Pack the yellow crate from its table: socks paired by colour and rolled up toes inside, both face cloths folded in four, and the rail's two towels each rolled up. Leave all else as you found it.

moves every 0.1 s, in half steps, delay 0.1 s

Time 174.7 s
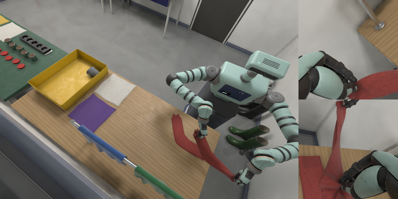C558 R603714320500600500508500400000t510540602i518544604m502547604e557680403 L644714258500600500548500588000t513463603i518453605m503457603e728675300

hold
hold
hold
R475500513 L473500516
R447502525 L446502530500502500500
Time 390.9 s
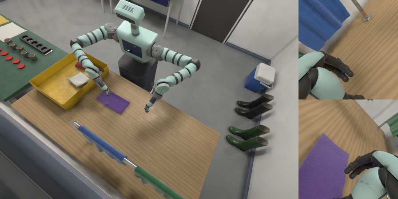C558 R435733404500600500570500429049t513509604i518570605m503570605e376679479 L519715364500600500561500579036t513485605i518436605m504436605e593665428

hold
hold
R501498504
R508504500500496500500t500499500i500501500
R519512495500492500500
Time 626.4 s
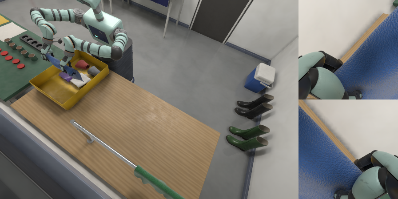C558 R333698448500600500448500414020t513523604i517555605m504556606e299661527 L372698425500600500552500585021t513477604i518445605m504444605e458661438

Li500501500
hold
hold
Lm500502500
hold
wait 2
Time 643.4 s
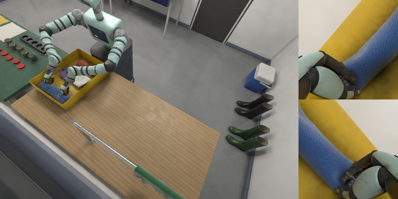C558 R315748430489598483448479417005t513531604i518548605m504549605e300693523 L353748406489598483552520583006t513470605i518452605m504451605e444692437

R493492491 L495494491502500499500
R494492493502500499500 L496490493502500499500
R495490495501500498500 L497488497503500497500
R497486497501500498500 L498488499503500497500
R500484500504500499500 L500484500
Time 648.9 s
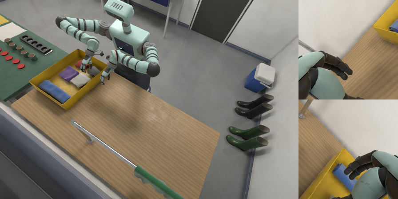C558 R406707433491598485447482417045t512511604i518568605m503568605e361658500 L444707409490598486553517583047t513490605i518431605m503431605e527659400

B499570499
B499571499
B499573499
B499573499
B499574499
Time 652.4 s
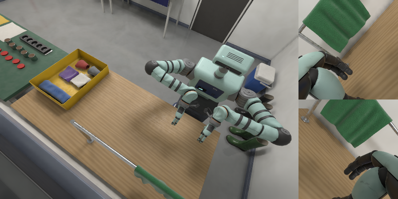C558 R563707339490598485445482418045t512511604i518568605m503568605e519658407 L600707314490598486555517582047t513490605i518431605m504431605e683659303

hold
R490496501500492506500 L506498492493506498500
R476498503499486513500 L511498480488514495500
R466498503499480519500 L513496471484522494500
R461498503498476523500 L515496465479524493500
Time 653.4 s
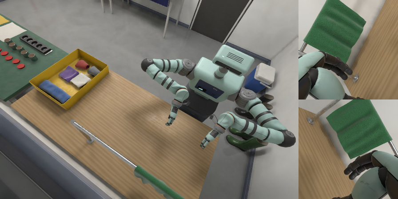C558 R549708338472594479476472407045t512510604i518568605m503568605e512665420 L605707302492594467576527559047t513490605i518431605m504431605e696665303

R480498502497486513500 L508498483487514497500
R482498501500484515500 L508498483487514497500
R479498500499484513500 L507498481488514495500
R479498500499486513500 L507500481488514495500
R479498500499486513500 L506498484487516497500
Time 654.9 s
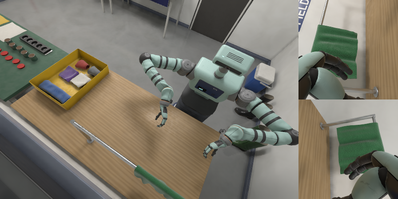C558 R532708335452578460528471409045t512510604i518568605m503568605e509669437 L609708286483579441595528511047t513490605i518431605m504431605e711669307

R485500498499484513500 L503500487487514497500
R485500498499486513500 L504500486488516495500
R487500497499486513500 L503498487488516495500
R487498497499484513500 L502498485488514495500
R485498498499484513500 L502500485487514497500
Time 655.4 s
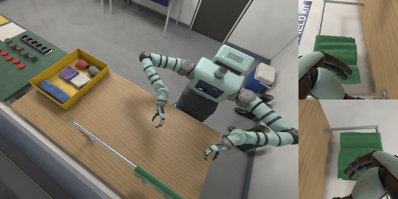C558 R528709334449572453545475414045t512510604i518568605m503568605e509669441 L609709281477572435597525494047t513490605i518431605m504431605e714669308

R486498496497484513500 L501500487487516497500
R488500495497486513500 L501500487488514495500
R488500495499486513500 L501500487488514495500
R488500495500484515500 L501498489488516495500
R489498497500484515500 L501498489488514495500
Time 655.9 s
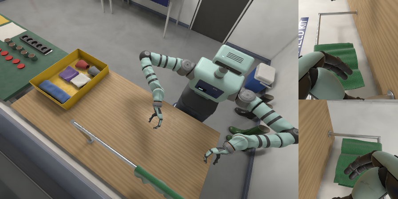C558 R524709332448565444560481422045t512510604i518568605m503568605e509669442 L608709277470566431595519477047t513490605i518431605m504431605e715669309

R489498497499486513500 L501500487487514497500
R490500494499486513500 L499500488487514497500
R490500494499484513500 L499500490488514495500
R490500494499484513500 L499500488488516495500
R492498494499486513500 L499498490486516496500
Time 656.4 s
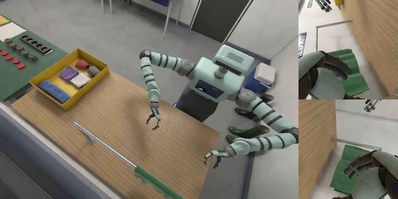C558 R521710330449558436572488432045t512510604i518568605m503568605e509667442 L608710273463559428592511462047t513490605i518431605m504431605e715667309

R492500494499486513500 L499498490487514497500
R492500492500486515500 L499500490489514497500
R493500491500486515500 L497500490488514495500
R494498493499486513500 L495500491488514495500
R496500493500486515500 L495500491486512494500
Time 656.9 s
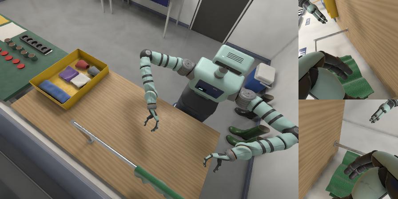C558 R519710327451552430581497441045t512510604i518568605m503568605e510664440 L607710270456552427586503450047t513490605i518431605m504431605e713664309

R494502487502490522500 L492500488480508489500
R493502481504496530500 L490502486475504484500
R494504479505500534500 L485504485470502481500
R494504479505500534500e502498464 L484506486470500481500
R495504476505500534500 L484506486470500481500
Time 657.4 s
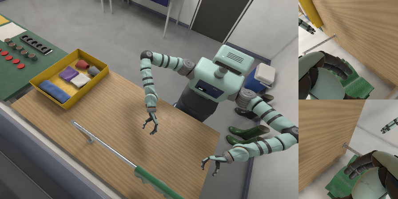C558 R516711322444541428582520447045t512510604i518568605m503569605e511662434 L604711265457541419582480447047t513490605i518431605m504431605e707661307

R497506476506500536500 L484506486470500481500e464498489
R500508477506498536500 L480506489470502483500
R500508477505498534500 L479508491470502483500
R499508475505500534500 L479510491470500481500
R499508475503500534500 L477510492470500481500
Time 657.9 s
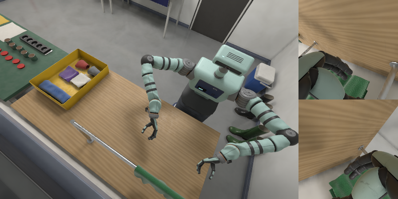C558 R515714314433522429570551450045t512510604i518568605m503569605e512662421 L598714261463522410575449457047t513490605i518431605m504431605e696662304

R501510475503498534500 L475510492470502481500
R503512474505498534500 L473510493470502481500
R505512474505500534500 L472510496470500483500
R505512474506500536500 L472512496470500483500
R509512473506498536500 L470512496470500481500
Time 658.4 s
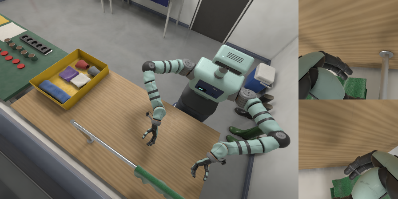C558 R515717306430503429550573454045t512510604i518568605m503569605e515665409 L590717258464502407563427474047t513490605i518431605m504431605e684666302

R509512473505498534500 L470514498470502481500
R510514470505500534500 L468514499470502481500
R512514470503500534500 L466514499470500481500
R512514470503498534500e528518446 L465514500470500481500
R514514469505498534500 L463514502472502483500
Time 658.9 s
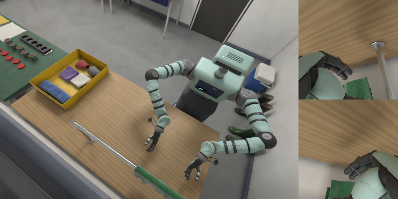C558 R517721298433485428526586457045t512510604i518568605m503569605e520669399 L581721256462485409550413494047t513490605i518431605m504431605e673669301

R515514467506500536500 L463514502470502483500
R517516466505500534500 L461516503470500481500
R519516465505498534500 L460516505470500481500
R519516465505498534500 L460516507470502483500e438528522
R522514469505500532500 L462514506473502485500
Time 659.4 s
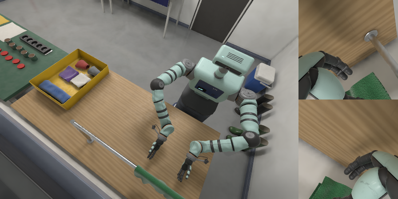C558 R522726287443466425494592462045t512510604i518568605m503569605e531676383 L569726257456465417532408521047t513490605i518431605m504431605e654677305

R521510471504500528500 L465510508477500484500
R516510477504498522500 L473510506482500486500
R512506484502498516500 L479506506485502492500
R509502493500500508500 L489502505
L499498504498500499500
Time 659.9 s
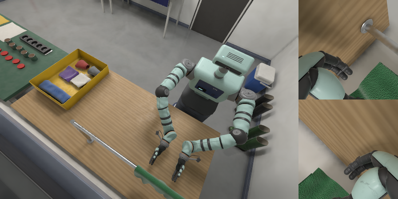C558 R526728280451458424477591464045t512510604i518568605m503569605e539682377 L561728258451458424523409535047t513490605i518431605m504431605e645683310

hold
R501496502
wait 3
L502496501
hold
L502496501
hold
hold
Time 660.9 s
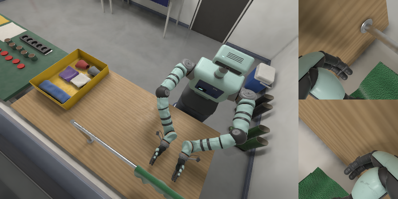C558 R526728280451458424477591464045t512510604i518568605m503569605e539682377 L561728258451457424523409536047t513490605i518431605m504431605e645683309

R496496495 L498496492
R491496484 L491496484
R489498476 L487498477
R486498473 L484498473
R484496471 L484496471
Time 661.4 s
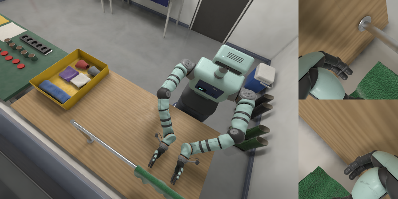C558 R524728275451458424477591464045t512510604i518568605m503569605e542684375 L558729252451457424523409536047t513490605i518431605m504431605e642685311

R484494473 L486494471
R487494475 L487496475502500499500
R485496477501500502500 L487496477
R488498479 L488496479
R488496480 L489494482
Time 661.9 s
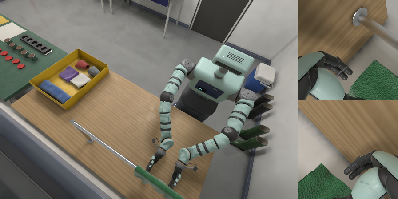C558 R519728267451457424476590465045t512510604i518568605m503569605e548690371 L554729244451458424523409535047t513490605i518431605m504431605e637690315

R489492484 L491492484498500501500
R490488488498500501500 L492488486497500503500
R493486491497500503500 L493486490497500503500
R496484493 L496484493
R495484497498500501500 L499486496498500501500
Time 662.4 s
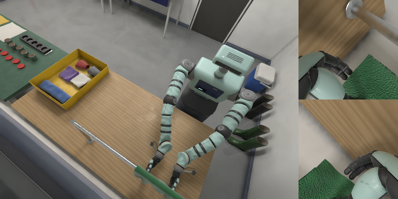C558 R516727262451456425475590463045t512510604i518568605m503569605e553694369 L551727240451456425524410537047t513490605i518431605m504431605e633695319

R498488501498500501500 L502488499
R501492504 L503492503498500501500
hold
hold
Rt500502500i500498500m500498500 Lt500497500i500503500m500503500
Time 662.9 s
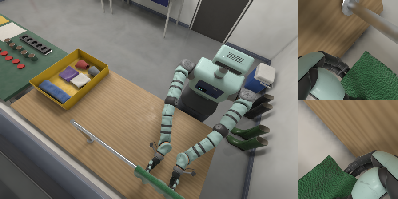C558 R516725261452455425475589463045t512510604i518568605m503568605e556696369 L550725239452455425524411538047t513490605i518431605m504431605e631697322

Rt500506500i500497500 Lt500495500m500502500
Rt501511499i500493499m500497499 Lt500498500i500502500m500502500
Rt501514498i500491499m500496499
Rt501513498i500491499m500495499 Lt500498500i500503500m500503500
Rm500495500 Lt500497500i500502500m500501500
Rt500503500m500496500 Lt500491498i500506499m500503499
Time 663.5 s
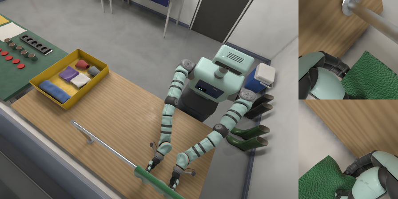C558 R516725261452455425475589463020t514527602i518557604m503562604e556696369 L550725239452455425525411538038t513486605i518435605m504435605e631697322

Rt499488502i500507501m500501501 Lt500498500i500502500m500501500
Rt499488502 Lt500501500i499500500m500501500
Ri500506501m500503501 Li500498500
Li500499500
hold
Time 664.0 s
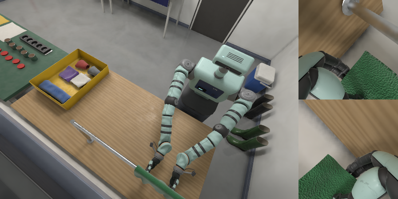C558 R516725261452455425475589463035t513516604i518563605m503563605e556696369 L550725239452455425525411538036t513484605i518437605m504436605e631697322

hold
hold
hold
hold
hold
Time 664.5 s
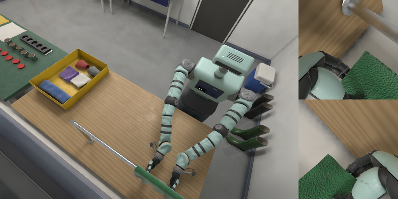C558 R516725261452455425475589463035t513516604i518564605m503564605e556696369 L550725239452455425525411538036t513485605i518437605m504436605e631697322

hold
Rt500503500i500497500m500497500 Lt500498500i500503500m500503500
Rt500504500i500498500m500498500 Lt500496500i500502500m500501500
Rt501510499i500494499m500496499 Lt501491498i500505499m500503499
Rt501516496i500490498m500495498 Lt500499500i500501500m500501500
Rt501513497m500495499 Lt500496500i500503500m500502500
Rt500506499i500496500 Lt500495500i500504500m500503500
Ri500499500m500498500 Lt500492498i500506499m500504499
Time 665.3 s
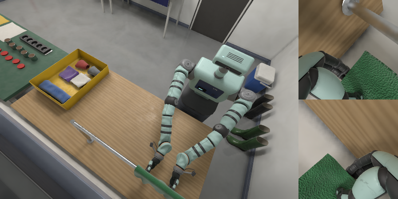C558 R516725261452455425475589463011t514531601i518553603m503557604e556696369 L550725239452455425525411538027t513479604i518441605m504439605e631697322

Rt500498501m500498500 Lt501489497i500508498m500506499
Rt500500501i500499500m500498500 Lt501490497i500507498m500505499
Rt500503499i500497500m500497500 Lt501491497i500506498m500504499
Rt500506498i500496499m500497499 Lt500494498i500505499m500503499
Rt501509497i500494498m500496499 Lt500495499m500503500
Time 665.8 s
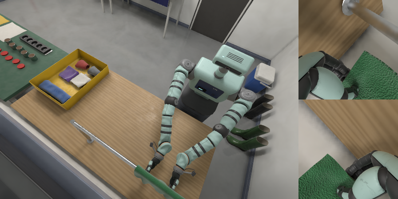C558 R516725261452455425475589463008t514532602i518551604m503554604e556696369 L550725239452455425525411538006t514466601i518450603m504446604e631697322

Ri499495499m500496500
Rm500497500 Lt500494498i499505499m500503500
Rt500506498i500495499m500498500 Lt500493498
Rt500507498i500494498m500498499 Li500506499m500503500
Rm500498499
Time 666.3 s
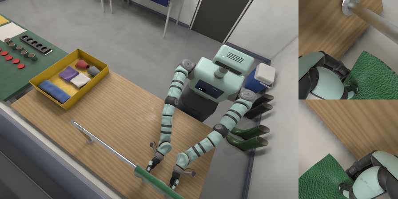C558 R516725261452455425475589463002t514535602i517549604m503549604e556696369 L550725239452455425525411538003t514466602i517451604m504450603e631697322

Rt501507498i500493498m500498500 Lt501492497i500507498m500503500
Rt501508497m500498500 Lt500491497i499508497
Lm500502499
Ri499492498m500498500 Lm500502499
hold
Rt500509497
Rt500510496i499492497m500498499 Li500509497
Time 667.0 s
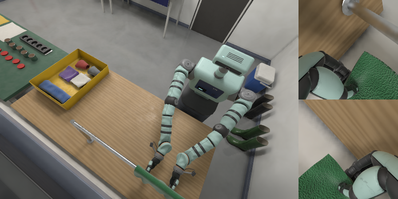C558 R516725261452455425475589463000t514535602i517548605m503547604e556696369 L550725239452455425525411538002t513466602i517451604m504452604e631697322

hold
Ri500491497m500497499 Lt501490496
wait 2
Rt501511496
hold
R504494507 L506494507
R506490513502500499500 L510490512502500499500
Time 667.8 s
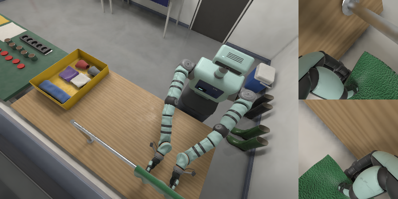C558 R516725261452455425475589463000t514535603i518548605m503546604e556696369 L550725239452455425525411538002t514466602i517451604m504452604e631697321

R510484520 L515484517
R511478526501500498500 L519478522503500497500
R514474527503500497500 L521474523503500497500
R514468527505500496500 L520468526503500497500
R514464527505500496500 L520464526505500496500
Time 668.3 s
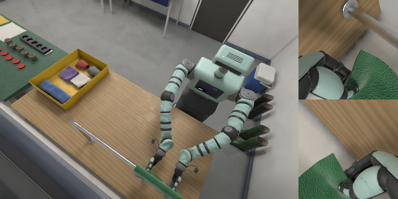C558 R519720267451459424477591466000t514536603i518548605m503546604e546683372 L554720244451458424523409535002t514466602i517451604m504452604e639684313

R513460525503500497500 L519460524505500496500
R515458525503500497500 L517458522503500497500
R515454523503500497500 L516456520503500497500
R512452521505500496500 L516452520505500496500
R510450522505500496500i499490496e495454512 L516450520506500498500e515454500
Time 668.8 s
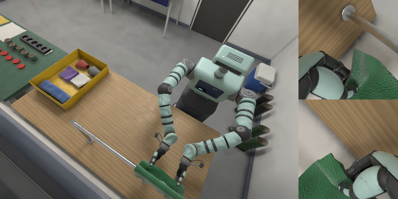C558 R522711272450463422480593469000t514536603i518548605m503546604e541673376 L558711249450463422520407532002t514466602i517451604m504452604e644673310

R512450521503500497500 L514450519504500499500
R512446520503500497500 L514446519503500497500
R511442518505500496500 L514442519505500496500
R511434518505500496500 L511434518505500496500
R511428518503500497500 L511428516505500496500
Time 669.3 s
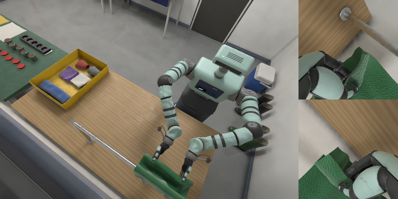C558 R525695278449468420483595473000t514536603i518548605m503546604e538657382 L561695254448468421517405527002t514466602i517451605m504452604e651657311

R511422518503500497500 L513422515
R511416518505500496500 L511418518503500497500
R511412516e514450519 L511412516505500496500e510448522
R511410516504500499500 L511410516505498496500
R511408516505500496500 L511408516503498497500
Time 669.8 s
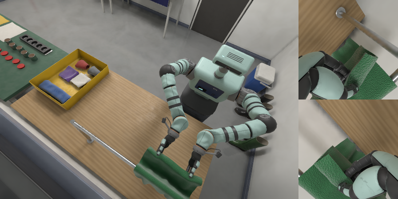C558 R527675281448472419485596477000t514536603i518548605m503546604e539645388 L564675258448473419515404523002t514465602i517451605m504452604e656645315

R509408516505502496500 L511408516503500497500
R510408514503500497500 L510408514505500496500
R510410514503500497500 L510410514506500498500
R511414516503500497500 L509414516504500499500
R509416516504500499500 L511414516
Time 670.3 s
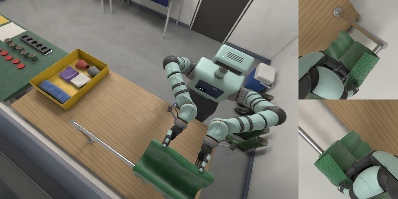C558 R530649285447478418489598481000t514536603i518548605m503546604e543633395 L566649262447478418512402518002t514465602i517451605m504452604e661632321

R509414516500500500500e521478507 L511414516e501478518
R511414516 L511416516498500501500e497480519
R511412516497502503500 L511414516496500501500e495482520
R511412516497502503500 L510412514497500503500
R511414516497500503500 L510412514497500503500
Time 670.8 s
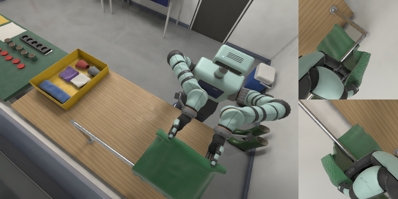C558 R532626289447477418488597481000t514536603i518548605m503546604e549627398 L569626265447477418513403519002t514465602i517451605m504452604e661626327

R511416516497500503500 L511414516
R508420514497500503500 L509420516496498501500
R511422516495500504500 L511422516495498504500
R511428518 L511428516
R511434518496500501500 L511434518497500503500
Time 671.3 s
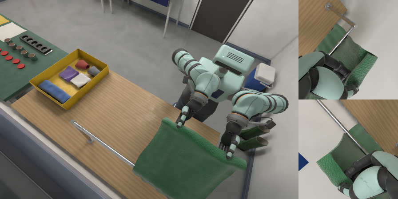C558 R535605293448474419486597478000t514536603i518548605m503546604e555623397 L571605269448474419514403522002t514465602i517451605m504452604e657623332

R513442517496500501500e529490492 L512442520e484490523
R512448520497500503500e527490494 L514448519496500501500
R514452521497500503500e523494493 L514452521496500501500
R514456521e523496492 L514456521497500503500
R514458521 L514458519
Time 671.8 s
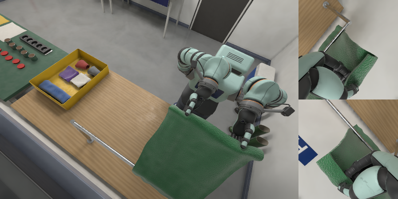C558 R537592297448472419485596476000t514536603i518548605m503546604e560621397 L574592273448472419515404524002t514465602i517451605m504452604e655621337

R515460523497500503500 L514460521
R515464523 L515464525498500501500
R515468523 L515468525496500501500
R515474523498502501500 L515474523
R514480521 L516480518
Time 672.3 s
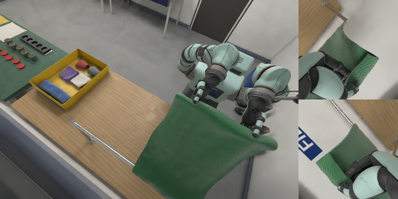C558 R541583302448470420484595475000t514536603i518548605m503546604e565619397 L577583279448470420516405526002t514465602i517451605m504452604e654618341

R511484516498500501500 L513484515499498502500
R508490512 L508488512
R505494509 L504494507
hold
hold
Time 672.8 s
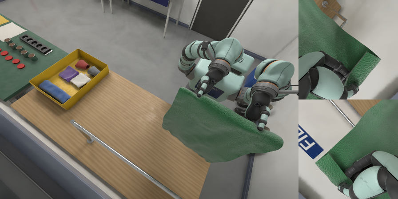C558 R543580305448469420483595474000t514536603i518548605m503546604e566617400 L579580281449469420517405526002t514465602i517451605m504452604e656617343

L503498503
hold
R501498504
R502498506
hold
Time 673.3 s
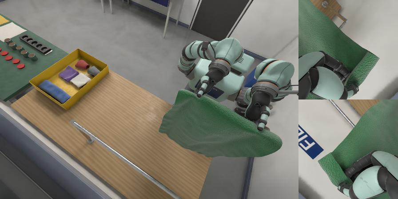C558 R543581305448469420483595474000t514536603i518548605m503546604e565617400 L579580281449469420517405526002t514465602i517451605m504452604e656617343

hold
hold
hold
hold
hold
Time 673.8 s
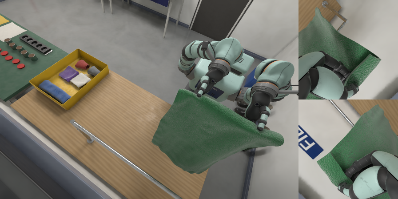C558 R543581305448469420483595474000t514536603i518548605m503546604e565617400 L579580281449469420517405526002t514465602i517451605m504452604e656617343

hold
hold
hold
hold
hold
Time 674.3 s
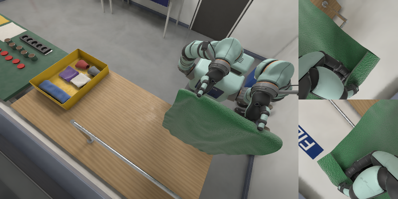C558 R543581305448469420483595474000t514536603i518548605m503546604e565617400 L579580281449469420517405526002t514465602i517451605m504452604e656617343

hold
hold
hold
hold
hold
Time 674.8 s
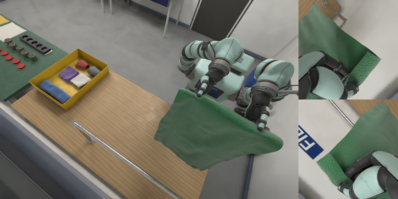C558 R543581305448469420483595474000t514536603i518548605m503546604e565617400 L579580281449469420517405526002t514465602i517451605m504452604e656617343

hold
hold
hold
hold
hold
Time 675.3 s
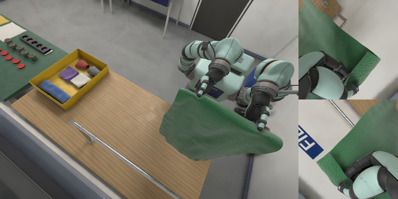C558 R543581305448469420483595474000t514536603i518548605m503546604e565617400 L579580281449469420517405526002t514465602i517451605m504452604e656617343

hold
hold
hold
hold
hold
